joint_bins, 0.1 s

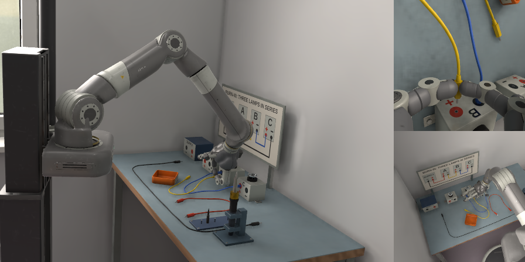R joints -35 54 -25 95 48 70 -157, 573 304 841, -16 51 -85, -25 81 53, 1, tips 0 -15 158, 30 108 170, 0 10 161, -30 96 176. Torso joints 773. Camera 204 -1486 1487, 15 96 -24, 99 -14 7

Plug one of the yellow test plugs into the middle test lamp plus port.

128 128 128 128 128 128 128 1 128 128 128 128 128 128 128 128 128 128 128 128 128
